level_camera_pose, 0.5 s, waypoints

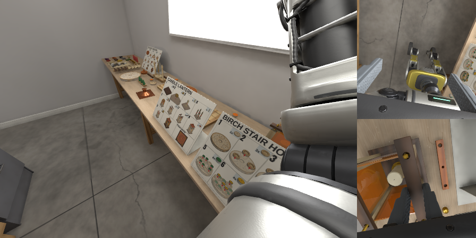R 446 339 315, 1 100 -2, -82 0 -57, 21. L -277 -42 45, 0 100 0, 82 0 57, 110. Base. Head -35 40. Camera 1372, 0 64 77, 100 0 0
R611585329501600498418500443021 L431489261500600500582500557110 B500500500 E500500

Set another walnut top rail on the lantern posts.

R611588329501600498418500443000
